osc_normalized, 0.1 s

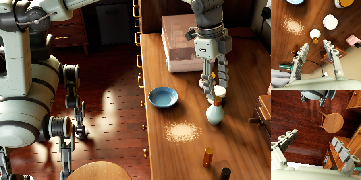R 472 93 974, 0 0 -100, 0 100 0, 116. L 427 769 897, 19 18 -97, -71 71 0, 54. Camera 996 553 1419, -74 -2 -67, 3 100 -6

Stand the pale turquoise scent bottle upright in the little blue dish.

[0.000, 0.000, 0.000, 0.000, 0.000, 0.000, -1.00, 0.004, 0.007, -0.048, 0.000, 0.000, 0.000, 0.06]
